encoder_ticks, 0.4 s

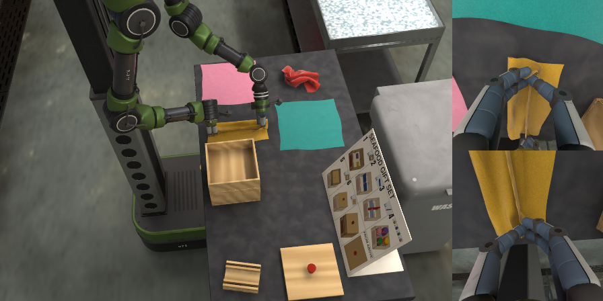R joints -23 -26 93 44 -58 92, 238 -83 37, 0 0 -100, 1 -100 0, 0, tips 0 -9 145, 12 0 146, -12 1 147. L joints -30 13 54 44 -53 97, 446 -58 31, 0 0 -100, 1 -100 0, 0, tips 0 5 146, 12 -3 146, -12 -6 147. Torso joints 842. Base. Camera 300 -1272 1566, -1 58 -81, 99 -8 -7
1781,1756,3102,2549,1389,3090,0,0,-9,145,12,0,146,-12,1,147,1710,2195,2657,2549,1448,3149,0,0,5,146,12,-3,146,-12,-6,147,842,0,0,2048

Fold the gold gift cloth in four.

1695,1755,3155,2520,1405,3201,0,0,13,134,12,-16,138,-12,-16,138,1736,2157,2739,2529,1399,3165,0,0,-10,138,12,7,142,-12,7,142,842,0,0,2048
